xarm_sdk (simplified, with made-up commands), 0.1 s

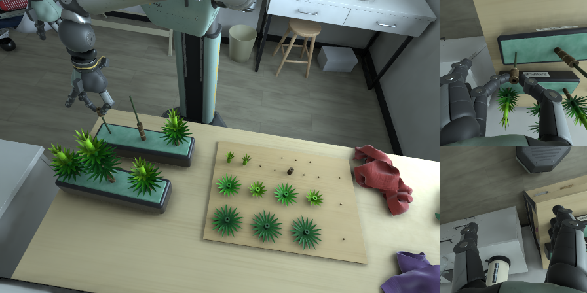R 371 -320 252, 0 0 -100, 0 100 0, 126, tips 0 -75 145, 23 74 147, 0 74 147, -23 74 147. L 561 -65 206, 14 -4 -99, -1 100 -4, 11, tips 0 16 144, 23 -77 145, 0 -13 146, -23 -87 141. Base. Camera 941 411 805, -54 -11 -84, -31 95 8
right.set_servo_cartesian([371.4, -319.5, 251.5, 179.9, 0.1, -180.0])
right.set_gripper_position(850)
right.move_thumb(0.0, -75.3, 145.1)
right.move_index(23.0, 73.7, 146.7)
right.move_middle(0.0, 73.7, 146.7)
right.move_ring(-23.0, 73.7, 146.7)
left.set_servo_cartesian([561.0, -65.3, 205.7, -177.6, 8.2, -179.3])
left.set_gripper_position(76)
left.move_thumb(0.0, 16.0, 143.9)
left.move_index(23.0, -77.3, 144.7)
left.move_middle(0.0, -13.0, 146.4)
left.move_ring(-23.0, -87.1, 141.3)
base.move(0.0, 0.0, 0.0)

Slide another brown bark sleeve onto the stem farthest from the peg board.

right.set_servo_cartesian([371.6, -319.6, 251.5, 179.9, 0.2, -180.0])
right.move_index(23.0, 73.6, 146.8)
right.move_middle(0.0, 73.6, 146.8)
right.move_ring(-23.0, 73.6, 146.8)
left.set_servo_cartesian([561.4, -65.7, 195.9, -177.6, 8.2, -179.3])
left.set_gripper_position(0)
left.move_thumb(0.0, 9.6, 141.5)
left.move_index(23.0, -77.4, 144.6)
left.move_middle(0.0, -1.6, 141.9)
left.move_ring(-23.0, -88.8, 140.5)
base.move(-0.1, -0.1, 0.0)
